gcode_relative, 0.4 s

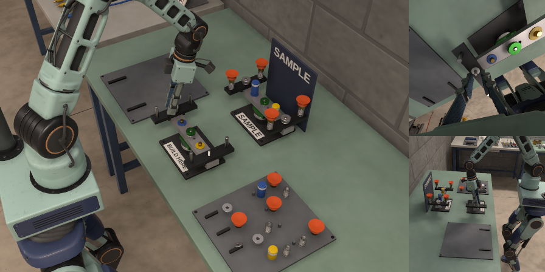R 401 185 967, -25 6 -97, -23 -97 0, 23. Base. Camera 32 -833 1935, 30 63 -72, 90 -43 0

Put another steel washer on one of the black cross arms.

G91 G1 X0.0 Y0.0 Z0.0 A0.0 B0.0 C0.0 S32.8
